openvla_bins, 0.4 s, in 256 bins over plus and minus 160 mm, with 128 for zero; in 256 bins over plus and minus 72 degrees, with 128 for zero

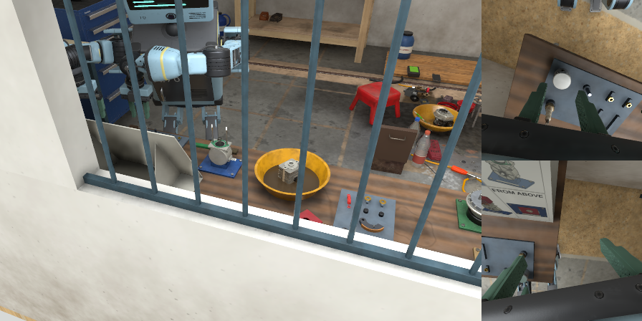R -546 -164 1363, 0 79 61, -100 0 0, 110. L -390 -179 1508, 0 80 59, 98 11 -15, 44. Base. Camera 846, -1 -80 -60

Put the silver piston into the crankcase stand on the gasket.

128 128 128 128 128 128 255 128 128 129 128 165 156 102 128 128 128
